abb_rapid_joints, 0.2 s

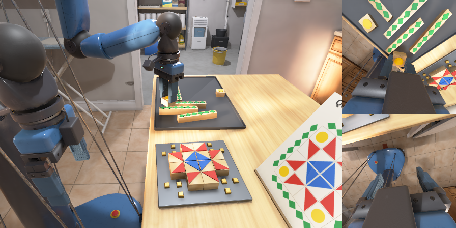R joints 10 -49 144 1 -89 -10, 171 -228 109, 10 0 -99, 0 -100 0, 94. L joints -17 -10 119 -1 -109 56, 353 136 89, 0 1 -100, 63 -78 -1, 34. Torso joints 802. Base. Camera 348 -501 406, 2 85 -52, 100 -2 1
T_ROB_R: MoveAbsJ [10.3,-49.2,144.0,1.1,-89.1,-10.3], vmax, fine, tool0;
T_ROB_R: g_MoveTo 94.0;
T_ROB_L: MoveAbsJ [-16.8,-10.0,119.3,-0.6,-109.5,55.6], vmax, fine, tool0;
T_ROB_L: g_MoveTo 33.8;
Set_torso [802.1];
Set_base [0.0,0.0,0.0];

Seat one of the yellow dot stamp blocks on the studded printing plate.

T_ROB_R: MoveAbsJ [10.4,-49.2,144.0,1.1,-89.1,-10.5], vmax, fine, tool0;
T_ROB_L: MoveAbsJ [-25.7,-6.6,116.0,-0.1,-109.3,57.4], vmax, fine, tool0;
T_ROB_L: g_MoveTo 21.8;
Set_base [-0.1,-0.1,0.0];
